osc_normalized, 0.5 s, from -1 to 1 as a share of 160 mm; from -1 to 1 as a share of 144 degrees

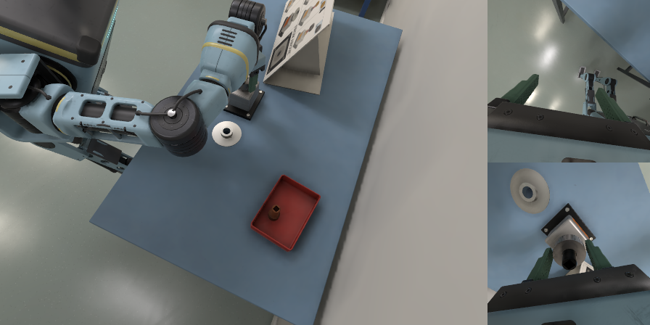R 521 -31 954, -1 0 -100, -63 77 0, 62. L 301 384 1082, 0 0 -100, 0 -100 0, 110. Base. Camera 526 -622 1616, 0 44 -90, 100 3 2

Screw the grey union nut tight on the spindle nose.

[-0.001, -0.001, -0.002, 0.000, 0.000, -0.014, 0.17, 0.000, 0.000, 0.000, 0.000, 0.000, 0.000, -1.00, 0.000, 0.000, 0.000]
